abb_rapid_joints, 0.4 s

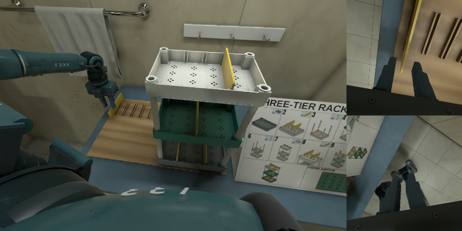R joints 131 72 -121 131 -76 88 -99, 330 -280 253, 1 1 -100, -43 -90 -1, 14. L joints 100 79 -123 83 -85 67 -157, 406 536 80, 0 0 -100, 35 -94 0, 28. Torso joints 405. Base. Head 29 47. Camera 99 38 553, 60 33 -73, 48 -88 0
T_ROB_R: MoveAbsJ [130.6,71.6,-121.2,130.9,-76.1,87.6,-98.6], vmax, fine, tool0;
T_ROB_R: g_MoveTo 13.8;
T_ROB_L: MoveAbsJ [99.5,78.6,-122.6,82.9,-84.8,67.4,-156.9], vmax, fine, tool0;
T_ROB_L: g_MoveTo 28.3;
Set_torso [405.0];
Set_base [0.0,0.0,0.0];
Set_head [28.6,46.9];

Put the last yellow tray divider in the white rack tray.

T_ROB_L: MoveAbsJ [96.7,75.4,-122.7,78.5,-82.5,65.0,-158.6], vmax, fine, tool0;
T_ROB_L: g_MoveTo 15.3;
